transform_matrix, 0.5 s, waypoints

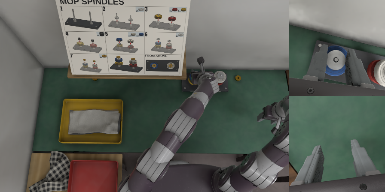R 318 -419 131, -1 0 -100, 26 96 0, 49. L 575 -143 125, 61 0 -79, -1 -100 -1, 33. Base. Camera 79 144 1287, 32 -2 -95, -8 -100 -1
right matrix: -0.965 0.264 -0.007 0.318 0.264 0.965 0.003 -0.419 0.007 0.001 -1.000 0.131; gripper: 0.049
left matrix: 0.795 -0.013 0.607 0.575 -0.016 -1.000 -0.001 -0.143 0.607 -0.009 -0.795 0.125; gripper: 0.033
base: 0.000 0.000 0.000

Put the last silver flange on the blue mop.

right matrix: -0.965 0.264 -0.007 0.319 0.264 0.965 0.003 -0.420 0.007 0.001 -1.000 0.131
left matrix: 0.795 -0.013 0.607 0.576 -0.015 -1.000 -0.002 -0.143 0.607 -0.008 -0.795 0.114; gripper: 0.000
